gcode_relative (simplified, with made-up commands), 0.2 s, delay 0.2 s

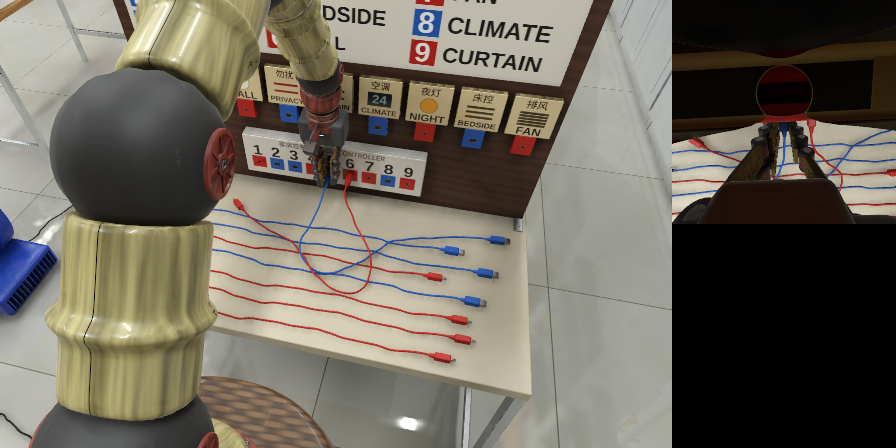R 733 -17 100, 11 -1 -99, -8 -100 0, 15. Camera -42 -175 820, 66 12 -74, 17 -99 -1

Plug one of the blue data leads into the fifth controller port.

G91 G1 X4.3 Y-0.3 Z0.6 A0.0 B0.0 C0.0 S0.0
